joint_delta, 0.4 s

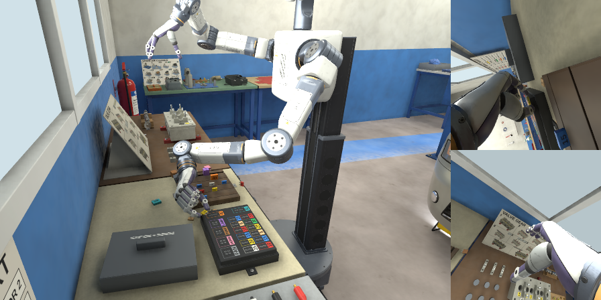R joints 99 24 -69 93 -115 99 -118, 596 -63 1261, 0 0 -100, 100 0 0, 96, tips 15 -12 123, 21 106 124, 4 106 125, -13 107 122, -28 104 102. L joints 34 24 -43 68 -21 -112 38, 518 417 846, -59 63 -51, -73 -68 0, 15, tips 15 -26 124, 15 -68 126, 7 -44 74, -10 -41 66, -22 -39 59. Torso joints 764. Base. Camera 579 1133 1352, -17 -90 -39, -98 19 0

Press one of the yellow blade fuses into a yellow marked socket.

R500500500499501500499500t500500500 L509503470490504498496492t500496500i500506499r500500500l500500500 B500500500
